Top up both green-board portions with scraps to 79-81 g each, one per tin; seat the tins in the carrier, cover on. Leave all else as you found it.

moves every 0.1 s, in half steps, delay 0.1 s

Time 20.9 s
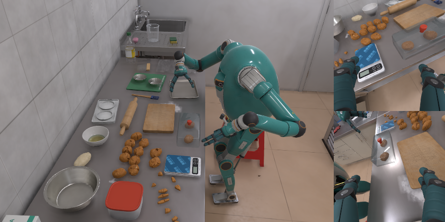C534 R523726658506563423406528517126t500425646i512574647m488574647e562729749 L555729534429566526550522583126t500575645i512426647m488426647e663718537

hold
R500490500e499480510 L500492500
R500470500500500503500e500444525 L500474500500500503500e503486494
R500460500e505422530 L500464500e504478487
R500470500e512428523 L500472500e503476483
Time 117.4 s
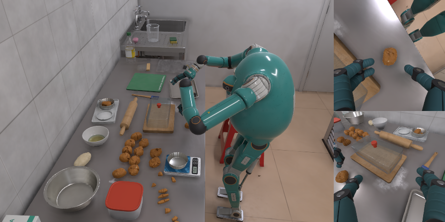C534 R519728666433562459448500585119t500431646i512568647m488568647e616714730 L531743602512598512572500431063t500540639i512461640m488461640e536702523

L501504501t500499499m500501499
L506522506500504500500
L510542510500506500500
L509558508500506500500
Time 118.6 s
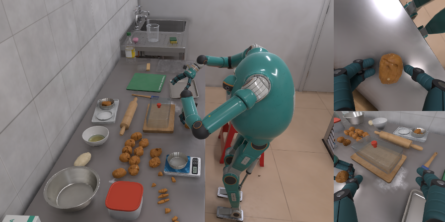C534 R519728666433562459448500585119t500431646i512568647m488568647e616714730 L533763604512599512568500427061t500539638i512461640m488462638e540710524

L501498499m500498501
L501494499t500498498i500503496m500501498
Lt500498501i500502500m500502500
L500498500t500495500i500504500m500505499
L501504501t500493499i500505500m500506499
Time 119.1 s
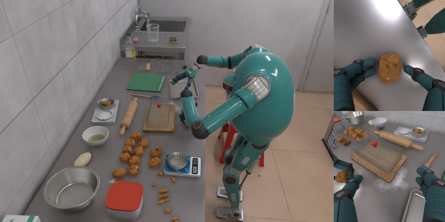C534 R519728666433562459448500585119t500431646i512568647m488568647e616714730 L533762604513599512568500427058t500538638i512463638m488463638e540710524

L501506501t500498495i500504493m500504493
L501508501t500499493i500502493
L501508501i500501493m500501494e507510501
L501508501t500500496i500503497m500502498
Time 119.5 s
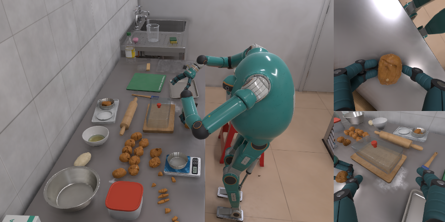C534 R519728666433562459448500585119t500431646i512568647m488568647e616714730 L533764604513599512569500427049t500534633i512468633m488468632e540711525

L500506500t500499498i500503498m500502499
Lt500498499
Lt500500502
Lt500498501i500503499m500503499
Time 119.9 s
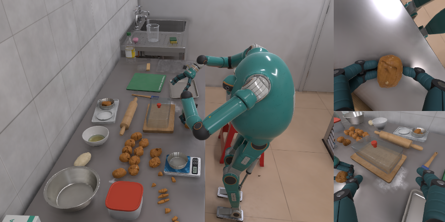C534 R519728666433562459448500585119t500431646i512568647m488568647e616714730 L533765604513598512568500427046t500533630i512470631m488470631e541712525

Lt500496500i500505499m500505499
Lt500494498i500505498m500506498
Li500505499m500505499
Lt500494497i500506499m500506499
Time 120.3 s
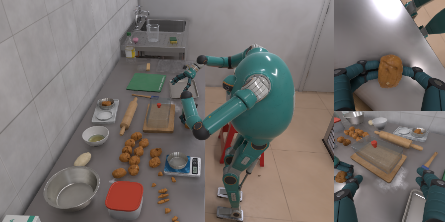C534 R519728666433562459448500585119t500431646i512568647m488568647e616714730 L533765604513599512568500427038t500529630i512474629m488474629e541712525

hold
Lt500495498m500505500
Lt500496499i500504500
Lt500496499m500504499
Lt500496499i500504500m500504499
L500498500t500495499i500505499m500505499
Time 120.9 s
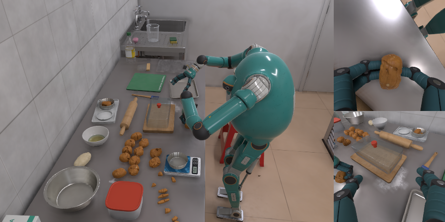C534 R519728666433562459448500585119t500431646i512568647m488568647e616714730 L533765604513599512569500427028t500525628i512479630m488479629e541712525

L500492500
L500482500i500503500m500503500
L500472500t500498500
L500462500
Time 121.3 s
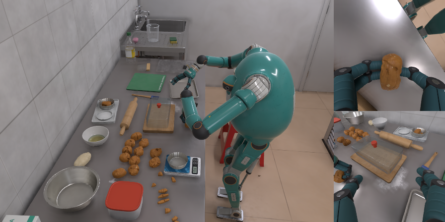C534 R519728666433562459448500585119t500431646i512568647m488568647e616714730 L533761604513599512569500427024t500523628i512481630m488482630e540710525

L500448500t500499500
L500440500m500502500
L500448500t500499500m500501500
L500464500i500501500
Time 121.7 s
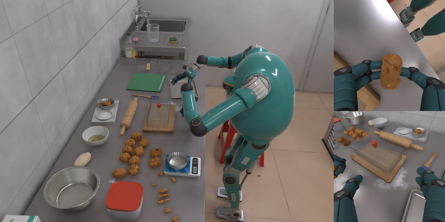C534 R519728666433562459448500585119t500431646i512568647m488568647e616714730 L533749604512599512569500427024t500523629i512482630m488482630e537705525

L500482500
L500494500m500501500
hold
hold
L499478499
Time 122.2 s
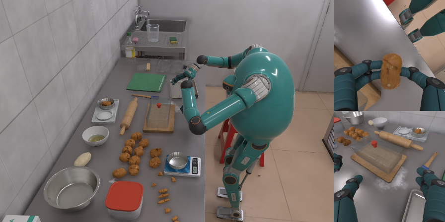C534 R519728666433562459448500585119t500431646i512568647m488568647e616714730 L533747604513598512569500427024t500523629i512481630m488482631e536704525

L499456496500498500500
L497450486500490500500
L494454475501482499500e495460468
L490460462503472500500e504458450
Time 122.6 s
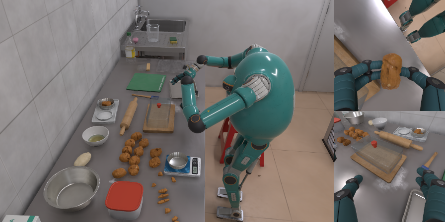C534 R519728666433562458448500585119t500431646i512568647m488568647e616714730 L532737601512598513574500432024t500523629i512482630m488482631e534697522

L487464451504466499500
L485474446503464497500
L484482445501464499500
L483490444503464500500
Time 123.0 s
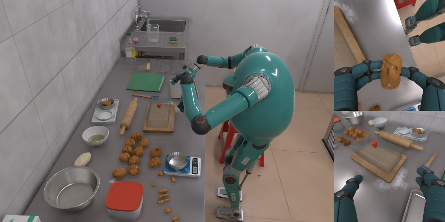C534 R519728666433562458448500585119t500431646i512568647m488568647e616714730 L529731590509598518589501454024t500523629i512482630m488482631e539692509

L480496441504464499500
L480500441503464497500
L480500441501464499500
L480500441503464500500e546484447
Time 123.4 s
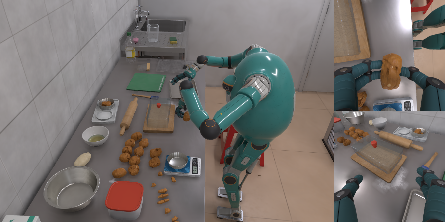C534 R519728666433562458448500585119t500431646i512568647m488568647e616714730 L524731577504597522598501481024t500523629i512482630m488482631e548687495

L481500439503464500500e549488450
L482500438503464500500
L482500438503466500500
L482500438503466500500
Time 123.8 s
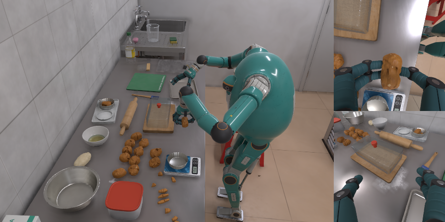C534 R519728666433562458448500585119t500431646i512568647m488568647e616714730 L520731564497597525600501508024t500523629i512482630m488482631e559683485

L484500437501464501500
L485500438501464501500
L487500439503464500500
L490500439504464501500
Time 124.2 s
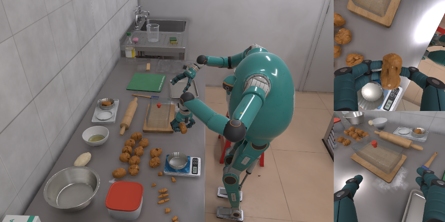C534 R519728666433562458448500585119t500431646i512568647m488568647e616714730 L516731550490596525594501534024t500523629i512482630m488482631e570673477

L491500441503464503500
L494500441501464501500
Re499500499 L492502442501464501500e541456490
L492506448503464503500e539490488
